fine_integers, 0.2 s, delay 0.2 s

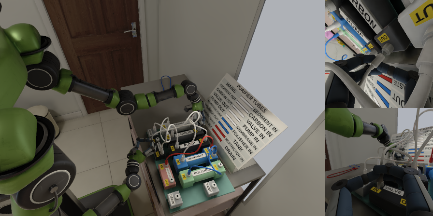R 440 39 964, 87 44 24, 44 -90 5, 0, tips 0 -7 125, 12 -2 124, -12 13 131. L 734 2 962, -12 -77 -63, 76 33 -56, 0, tips 0 4 125, 12 -14 133, -12 2 126. Base. Camera 250 -514 1757, 30 65 -70, 91 -41 1
43976,3857,96437,-16947,-4471,-22020,0,0,-711,12493,1151,-187,12444,-1152,1271,13118,73374,225,96153,11828,23361,-11949,0,0,386,12496,1151,-1408,13269,-1152,190,12559,0,0,0

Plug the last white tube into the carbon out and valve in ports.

43998,3920,96500,-16950,-4477,-22014,0,0,1025,11085,1151,-823,11933,-1151,-1050,11704,73298,323,95675,11829,23361,-11982,0,0,-1259,11071,1151,1149,11619,-1151,1212,11882,7,-4,1
